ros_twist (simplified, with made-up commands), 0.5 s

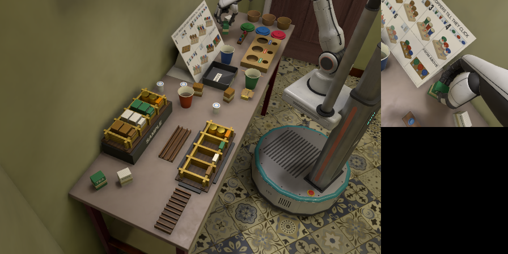R 742 85 122, 0 0 -100, 68 73 0, 28, tips 21 40 176, 34 89 178, 9 91 178, -14 58 89, -30 56 81. Base. Camera -486 1440 1188, 50 -44 -75, -65 -76 1

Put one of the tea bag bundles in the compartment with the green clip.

twist: {linear: {x: -0.080, y: 0.116, z: 0.127}, angular: {x: 0.01, y: 0.01, z: -0.07}}
gripper: {position: 0.025}
thumb: {thumb_x: 0.000, thumb_y: -0.001, thumb_z: 0.002}
index: {index_x: 0.000, index_y: 0.000, index_z: 0.000}
middle: {middle_x: 0.000, middle_y: 0.000, middle_z: 0.000}
ring: {ring_x: 0.000, ring_y: 0.000, ring_z: 0.000}
little: {little_x: 0.000, little_y: 0.000, little_z: 0.000}
cmd_vel: {linear: {x: 0.000, y: 0.000}, angular: {z: 0.000}}
